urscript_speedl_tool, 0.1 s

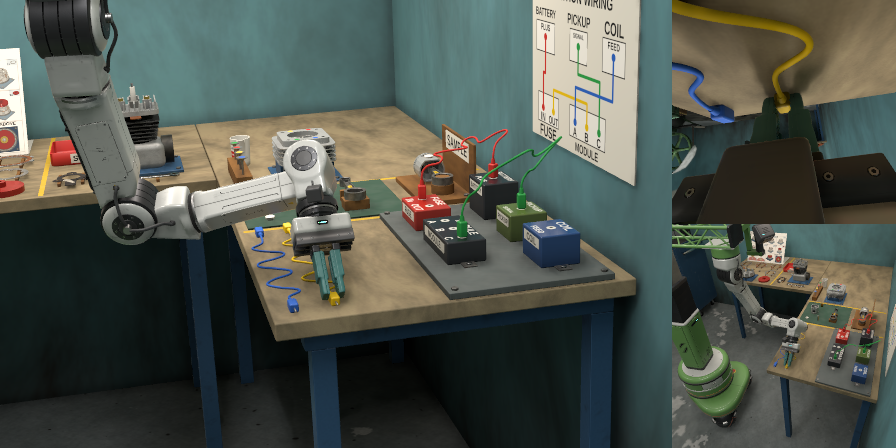R -38 610 1619, 14 74 -65, 98 1 21, 14. Base. Camera 631, -2 30 96, 100 5 0

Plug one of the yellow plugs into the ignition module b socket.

speedl(in_tool([-0.053, 0.032, -0.100, -0.06, 0.23, 0.29]), a=5)
rq_move(255)
set_base([0.000, 0.000, 0.00])
